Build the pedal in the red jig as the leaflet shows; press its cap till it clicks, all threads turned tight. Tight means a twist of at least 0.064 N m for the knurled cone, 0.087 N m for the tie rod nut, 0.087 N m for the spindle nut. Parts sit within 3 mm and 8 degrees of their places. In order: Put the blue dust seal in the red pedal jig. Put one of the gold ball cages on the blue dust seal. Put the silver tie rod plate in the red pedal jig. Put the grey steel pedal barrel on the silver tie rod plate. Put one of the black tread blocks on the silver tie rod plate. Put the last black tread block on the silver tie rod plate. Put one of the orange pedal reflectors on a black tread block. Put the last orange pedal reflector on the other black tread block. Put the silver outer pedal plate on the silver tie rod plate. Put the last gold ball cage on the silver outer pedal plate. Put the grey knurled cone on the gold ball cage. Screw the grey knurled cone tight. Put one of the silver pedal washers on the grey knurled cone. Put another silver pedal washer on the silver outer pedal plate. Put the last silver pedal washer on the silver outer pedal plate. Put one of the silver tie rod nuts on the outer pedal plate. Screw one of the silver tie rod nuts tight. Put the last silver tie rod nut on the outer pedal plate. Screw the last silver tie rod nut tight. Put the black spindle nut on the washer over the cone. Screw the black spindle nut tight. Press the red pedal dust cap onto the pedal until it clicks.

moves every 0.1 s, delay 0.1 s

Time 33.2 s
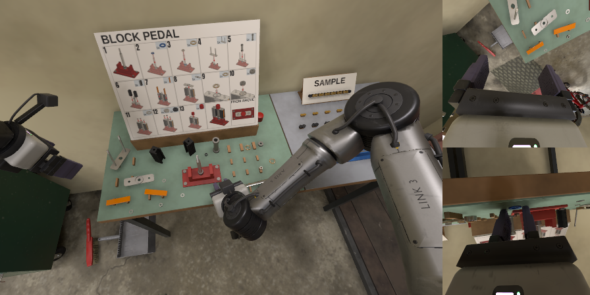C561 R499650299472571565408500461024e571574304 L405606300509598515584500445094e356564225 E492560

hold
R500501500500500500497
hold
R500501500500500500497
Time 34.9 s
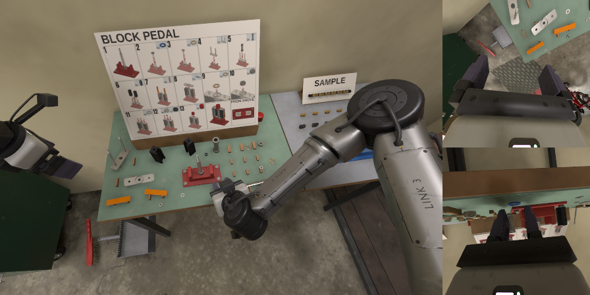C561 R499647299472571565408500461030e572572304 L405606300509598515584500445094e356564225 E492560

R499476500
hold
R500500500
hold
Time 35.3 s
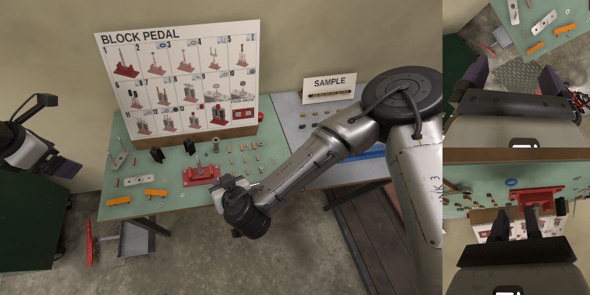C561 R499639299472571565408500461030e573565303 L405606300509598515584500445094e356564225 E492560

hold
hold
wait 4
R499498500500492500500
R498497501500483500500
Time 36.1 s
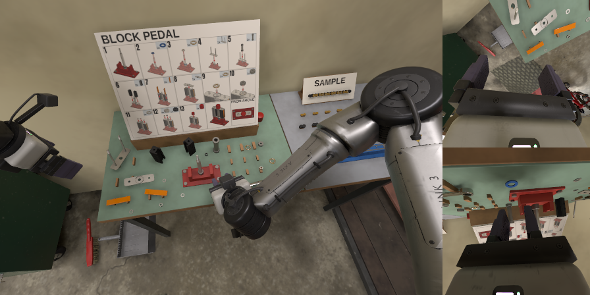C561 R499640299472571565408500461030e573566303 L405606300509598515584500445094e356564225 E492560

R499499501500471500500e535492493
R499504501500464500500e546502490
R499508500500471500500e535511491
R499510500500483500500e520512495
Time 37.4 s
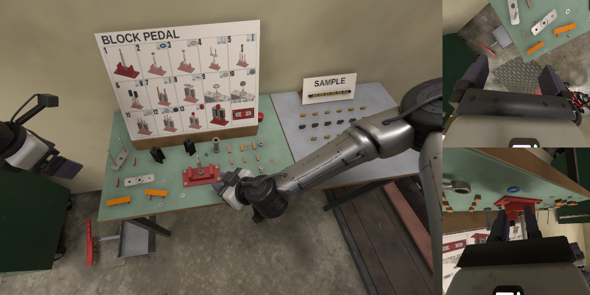C561 R498643299444571543440500420030e590567299 L405606300509598515584500445094e356564225 E492560

R500520499
R500515500
R501509500
hold
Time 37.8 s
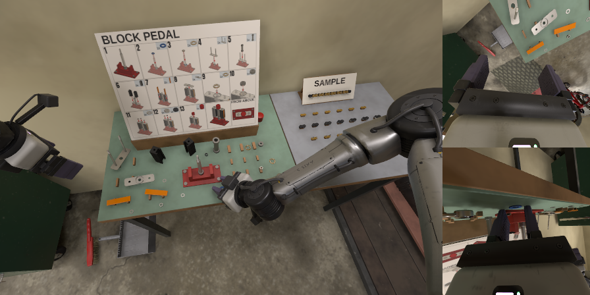C561 R498650299444571543440500420030e589573300 L405606300509598515584500445094e356564225 E492560

hold
R501502500500500500500
hold
hold
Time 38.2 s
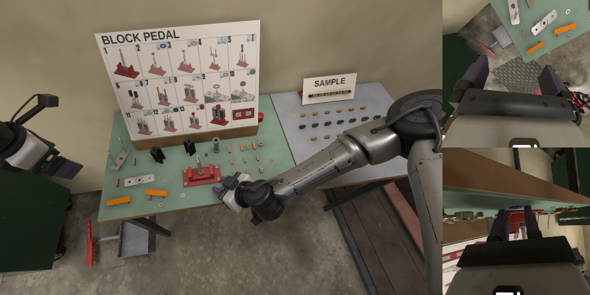C561 R498650299443570543440500420030e590574300 L405606300509598515584500445094e356564225 E492560

hold
R500501500500500500497
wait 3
R500501500500500499497
hold
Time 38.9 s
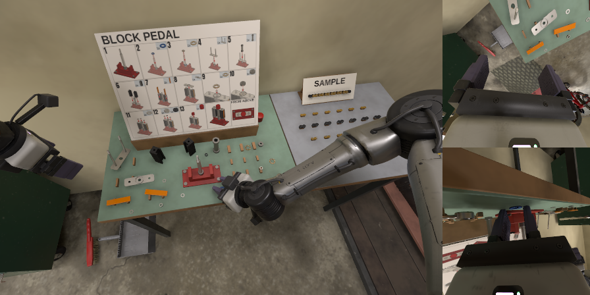C561 R498650299443570543440500420027e590574300 L405606300509598515584500445094e356564225 E492560

R500501500500500500497
hold
R501501500500500500497
hold
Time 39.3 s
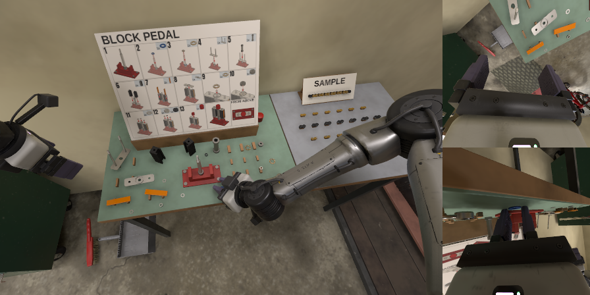C561 R498650299443570543440500420021e590574300 L405606300509598515584500445094e356564225 E492560

R500501501500500500497
hold
hold
R500501500
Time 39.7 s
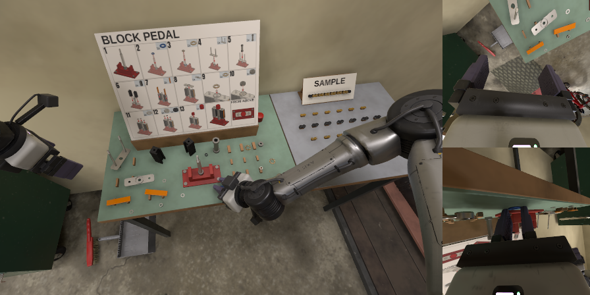C561 R498650299443570543440500420019e590574300 L405606300509598515584500445094e356564225 E492560

hold
hold
R500501500500500500511
hold
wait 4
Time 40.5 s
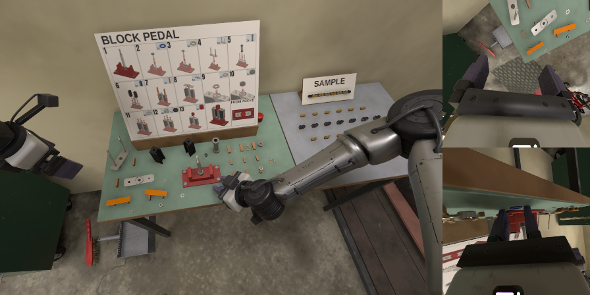C561 R498650299443570543440500420030e590574299 L405606300509598515584500445094e356564225 E492560

R499497498
R499489498
R499479499
R500472501
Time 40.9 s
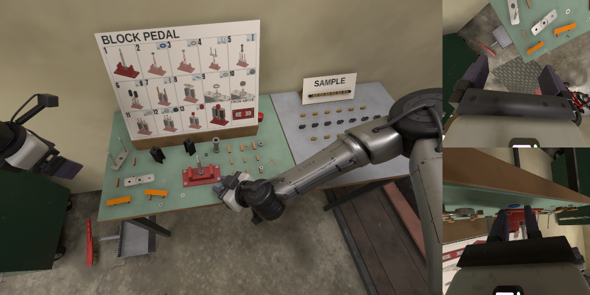C561 R498648299443570543440500420030e590572300 L405606300509599515584500445094e356564225 E492560

R500476501
R500489500
hold
R500502500
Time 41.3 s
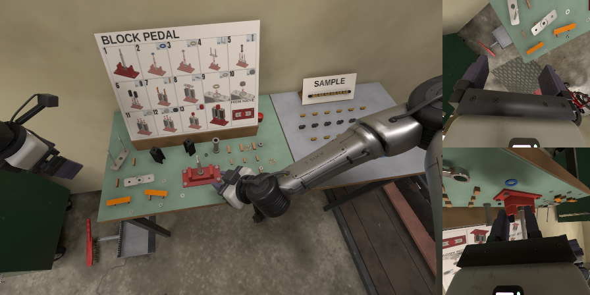C561 R498640299443570543440500420030e591565299 L405606300509598515584500445094e356564225 E492560

hold
hold
hold
hold
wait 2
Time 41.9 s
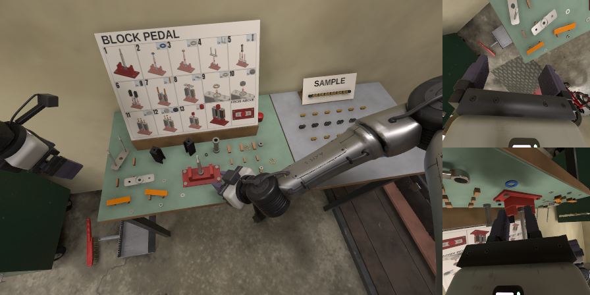C561 R498640299443570543440500420030e591565299 L405606300509598515584500445094e356564225 E492560

R496497506500505500500
R492496513500511500500
R490498519500523499500
R493501518500535500500
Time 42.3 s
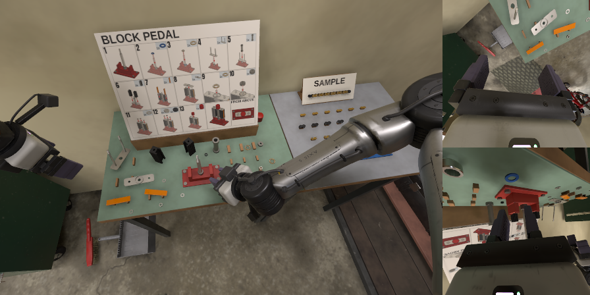C561 R496639302448570549431500427030e588565300 L405606300509598515584500445094e356564225 E492560

R502503503500542500500e462523510
R512505487500542500500
R513508484500531500500
R509510490500518500500
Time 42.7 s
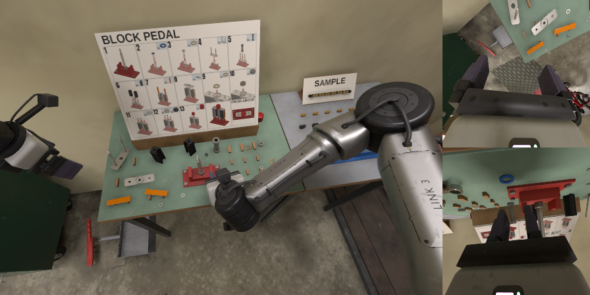C561 R498640302482571568403500475030e575573303 L405606300509599515584500445094e356564225 E492560

R504507497500508499500
R502503499
R500500500500501500500
hold
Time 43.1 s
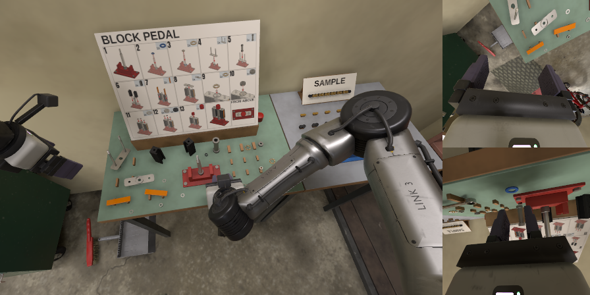C561 R499643301490571570401500486030e570578304 L405606300509598515584500445094e356564225 E492560

R500500500
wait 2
R500509500
R500517500
R500519500
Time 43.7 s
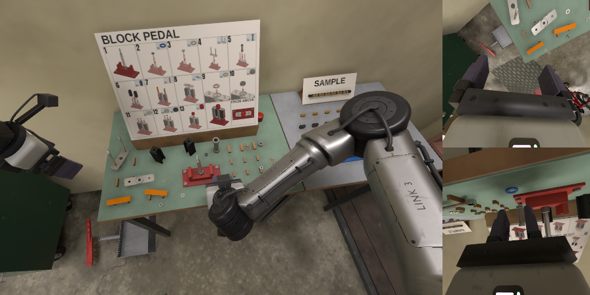C561 R499644301490571570401500486030e570579303 L405606300509598515584500445094e356564225 E492560

R500514500
R500508500501500500500
hold
R500501500500500500497
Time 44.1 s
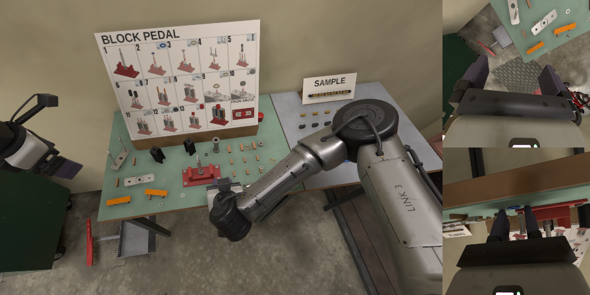C561 R499650301490571570401500486030e569584303 L405606300509598515584500445094e356564225 E492560

hold
hold
R501501500500500500497
hold
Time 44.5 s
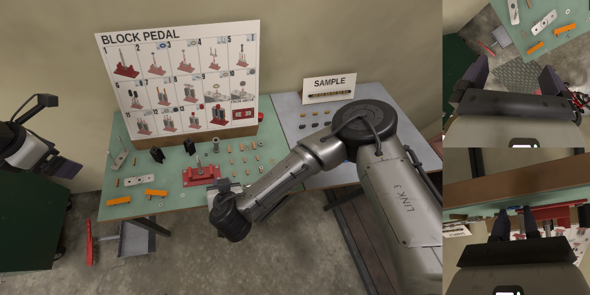C561 R499650301490570570401500486027e569584303 L405606300509598515584500445094e356564225 E492560

R500501500500500500497
hold
R500501500499500500497
hold
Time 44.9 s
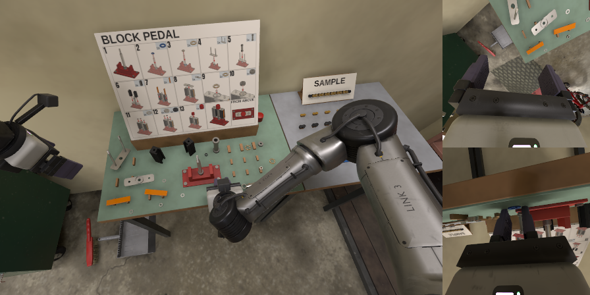C561 R499650301490570570401500486022e569584303 L405606300509598515584500445094e356564225 E492560

R500501500500500500497
hold
hold
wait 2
R500492500
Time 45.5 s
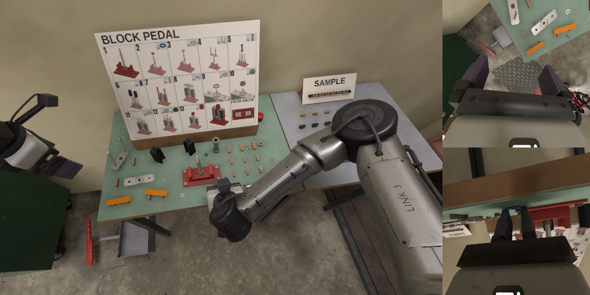C561 R499650301490570570401500486019e569584303 L405606300509598515584500445094e356564225 E492560

R500482500e502484502
R500471500
R499466500
R497465499
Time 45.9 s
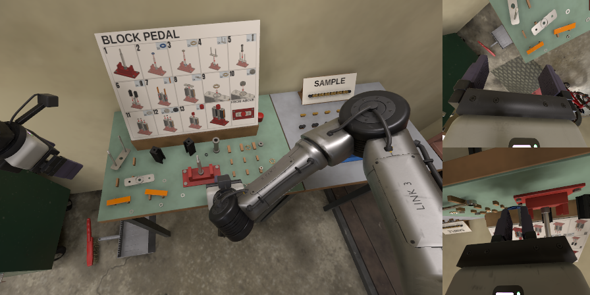C561 R499642301490570570401500486019e570578304 L405606300509598515584500445094e356564225 E492560

R494464498
R487461496
R479458497
R474459507
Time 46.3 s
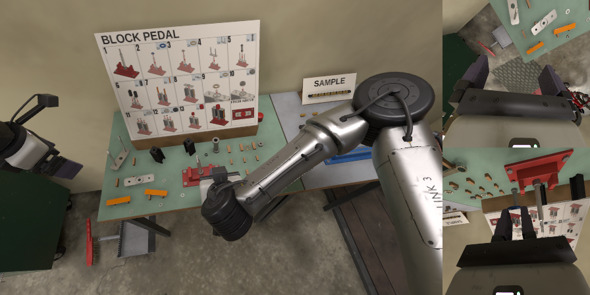C561 R495626299490571570401500486019e569569304 L405606300509598515584500445094e356564225 E492560

R473463521
R475469529
R479477528
R487494518
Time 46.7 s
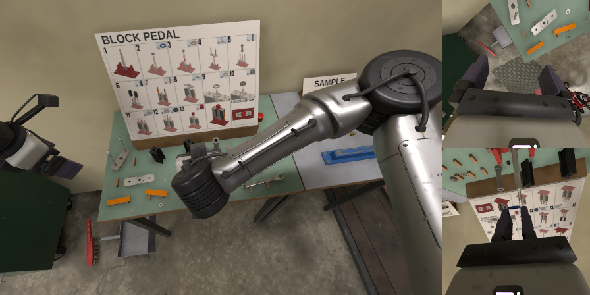C561 R485611308490571570401500486019e564559303 L405606300509598515584500445094e356564225 E492560

R494509508
R499511502
hold
hold
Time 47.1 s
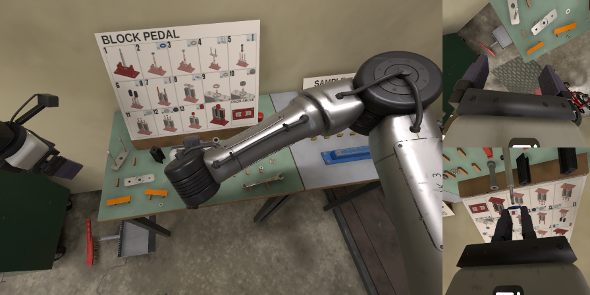C561 R482613311490571570401500486019e562559304 L405606300509599515584500445094e356564225 E492560

hold
hold
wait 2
R500504500
R501509499
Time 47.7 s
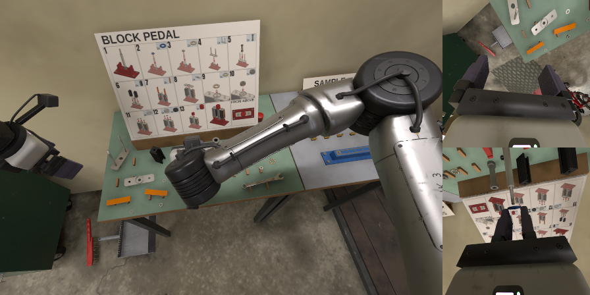C561 R482613311490571570401500486019e562559304 L405606300509598515584500445094e356564225 E492560

R501516499
R500519500
R500517500
R500513500
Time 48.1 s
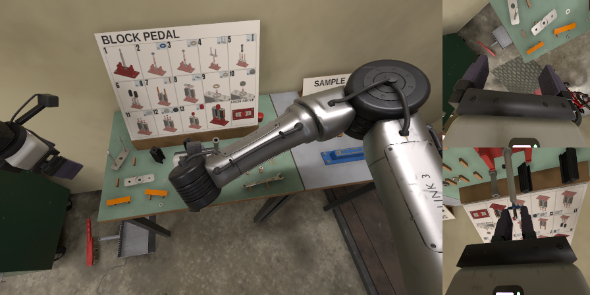C561 R482620311490571570401500486019e561563304 L405606300509598515584500445094e356564225 E492560

R500515500
R500521500
R500526500
R500529500
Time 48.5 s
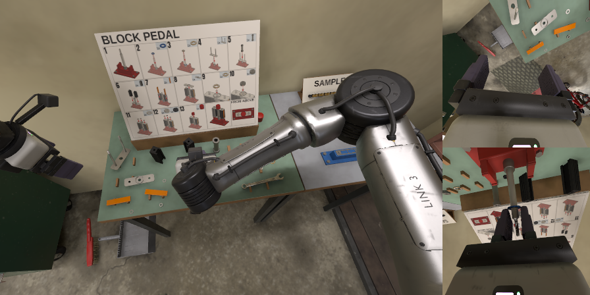C561 R483627311490570570401500486019e561568304 L405606300509598515584500445094e356564225 E492560

R500528500
R500525499
R500519499
R500513500
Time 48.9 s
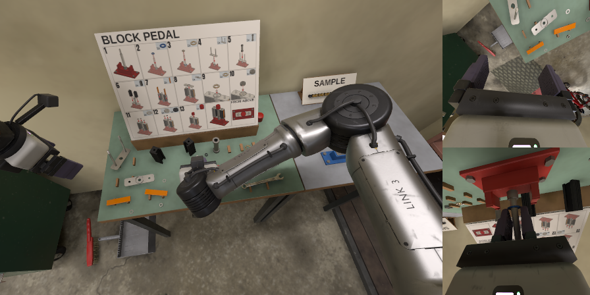C561 R483638311490570570401500486019e559575304 L405606300509598515584500445094e356564225 E492560

hold
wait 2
R500501500500500500507
hold
hold
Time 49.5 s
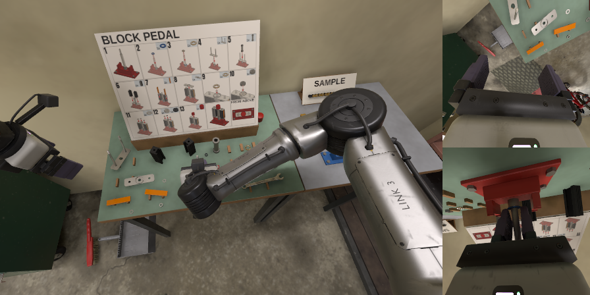C561 R482640311490570570401500486019e559577304 L405606300509598515584500445094e356564225 E492560

hold
hold
hold
R501496496e498495500
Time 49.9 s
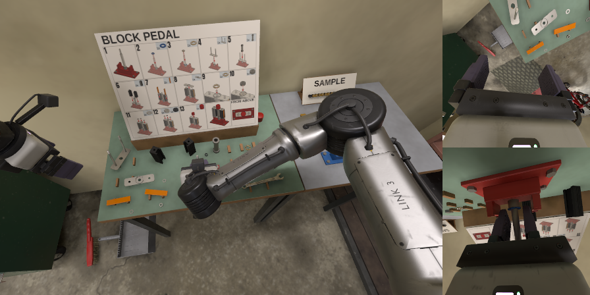C561 R482640311490570570401500486026e559577304 L405606300509598515584500445094e356564225 E492560

R502489490
R503483483
R505478478500499500500
R512479478500496500504
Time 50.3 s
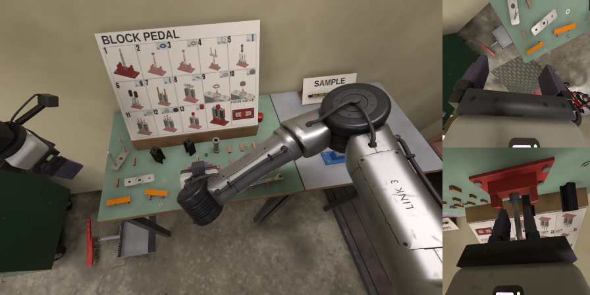C561 R483635306490570570401500486026e558575304 L405606300509598515584500445094e356564225 E492560

R524484483500492500500
R537494492500488499500
R546504501500483499500
R550509508500481500500
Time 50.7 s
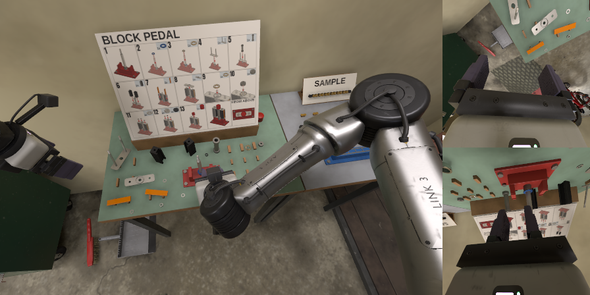C561 R495630300481570568404500472030e568569304 L405606300509598515584500445094e356564225 E492560

R551511511500480500500
R549511515500480500500
R546511520499481500500e576497463
R544510526499482500500e570505458
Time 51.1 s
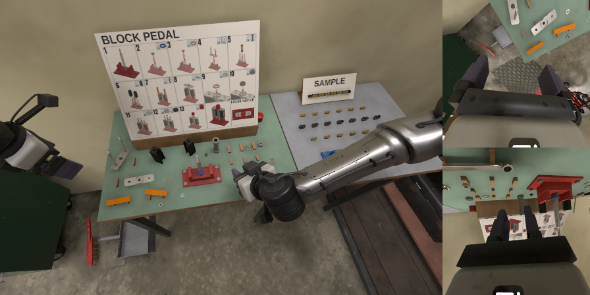C561 R515635306462570560416501446030e601566295 L405606300509598515584500445094e356564225 E492560

R543510529500482500500e560505458
R541509530500482500500e544504463
R538509529500484500500e531500471
R529509523500487501500e519500481
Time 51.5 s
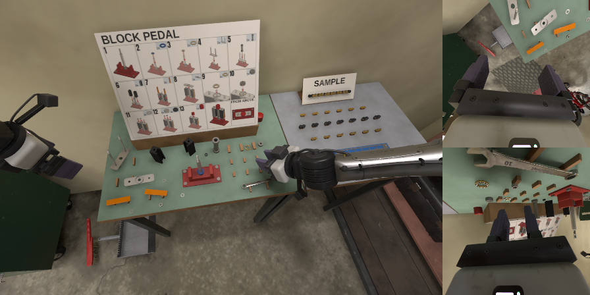C561 R533639318449571548432500427030e625568279 L405606300509598515584500445094e356564225 E492560

R518510514501492500500e507503492
R508510507500496500500e502504498
Re500503500
R500501500500500500500
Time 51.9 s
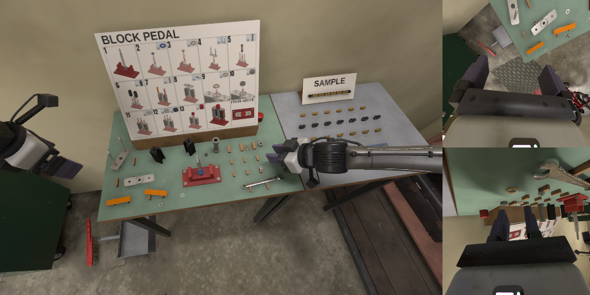C561 R540643323443571542440500420030e630569273 L405606300509598515584500445094e356564225 E492560

hold
R500500500
hold
hold
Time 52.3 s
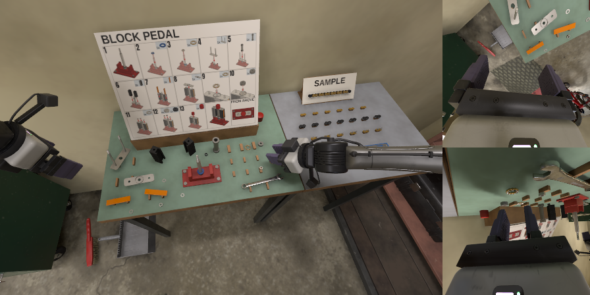C561 R540643323444571543440500420030e630569273 L405606300509598515584500445094e356564225 E492560

hold
R499508500
R499516501
R499518501
R499514500
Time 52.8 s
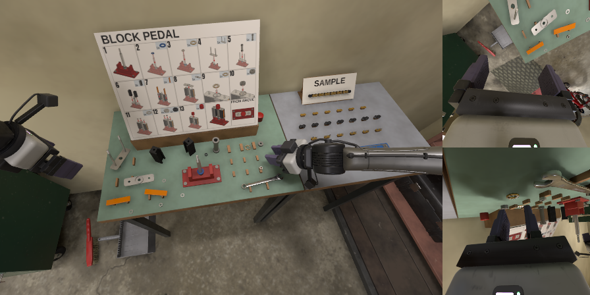C561 R540646323444571543440500420030e629571274 L405606300509598515584500445094e356564225 E492560

R500508500
hold
hold
R500500500500500500497
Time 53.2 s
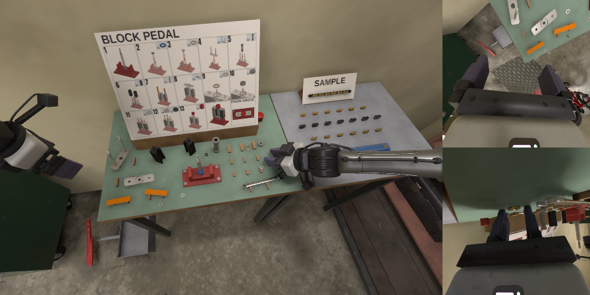C561 R540650323444571543440500420030e629574275 L405606300509598515584500445094e356564225 E492560

hold
hold
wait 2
R500500500500500500497
hold
